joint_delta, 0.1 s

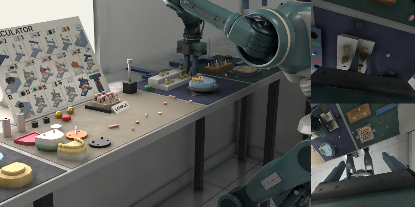R joints 143 38 -103 109 -44 97 -111, 325 -136 291, 0 0 -100, 0 -100 0, 110. L joints 113 14 -123 88 -65 66 -19, 480 50 31, 0 1 -100, -99 -14 0, 21. Torso joints 272. Base. Camera -822 1534 553, 67 -67 -31, -70 -71 0

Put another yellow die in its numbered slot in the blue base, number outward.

L500500500500500500500487
